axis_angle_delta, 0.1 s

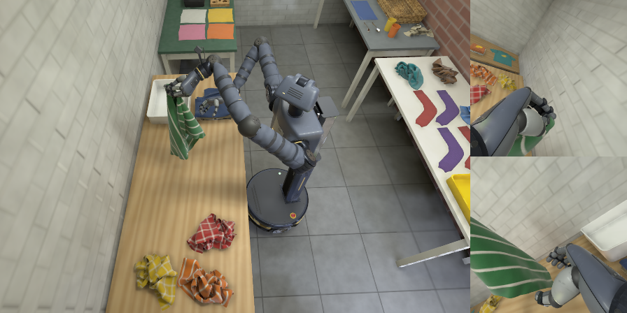R 467 -269 282, 48 84 -26, 87 -50 0, 62, tips 15 8 125, 21 86 125, 4 86 125, -13 86 121, -28 88 110. L 621 -96 671, 92 -30 -26, -26 -95 16, 0, tips 10 -52 119, 22 -50 124, 3 -56 125, -13 -48 122, -28 -50 109. Base. Camera 481 768 1423, -9 -52 -85, -98 18 -1

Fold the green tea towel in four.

right position: 0.2 -0.1 0.0; rotation: 0.03 0.02 1.00 0.5; gripper: 6.2; thumb: 0.0 0.0 0.0; index: 0.0 -0.1 0.0; middle: 0.0 0.0 0.0; ring: 0.0 0.0 0.0; little: 0.0 -0.1 0.0
left position: 0.0 0.0 0.0; rotation: 0.01 0.01 -1.00 1.5; thumb: 0.9 -1.9 -1.1; index: -0.3 1.5 -0.7; middle: 0.2 1.0 -0.5; ring: 0.0 0.0 0.0; little: 0.0 0.0 0.0
base: 0.0 0.0 0.0
